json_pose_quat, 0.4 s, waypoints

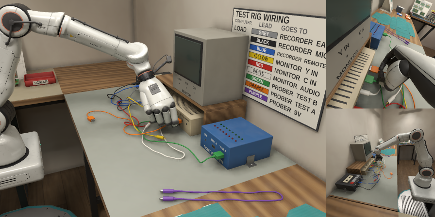R 660 -240 30, 30 5 -95, -10 -99 -8, 0, tips 22 56 155, 27 75 157, 9 63 90, -15 61 80, -31 59 73. Base. Camera 223 -1093 519, 39 83 -40, 90 -43 0
{"arm": {"position": [0.660, -0.240, 0.030], "rotation": [0.034, -0.986, 0.056, -0.151], "gripper": 0.000, "thumb": [0.022, 0.056, 0.155], "index": [0.027, 0.075, 0.157], "middle": [0.009, 0.063, 0.090], "ring": [-0.015, 0.061, 0.080], "little": [-0.031, 0.059, 0.073]}, "base": [0.000, 0.000, 0.000]}

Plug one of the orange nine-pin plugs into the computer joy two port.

{"arm": {"position": [0.666, -0.239, 0.033], "rotation": [0.034, -0.986, 0.057, -0.151], "thumb": [0.026, 0.066, 0.150], "index": [0.028, 0.067, 0.152]}}
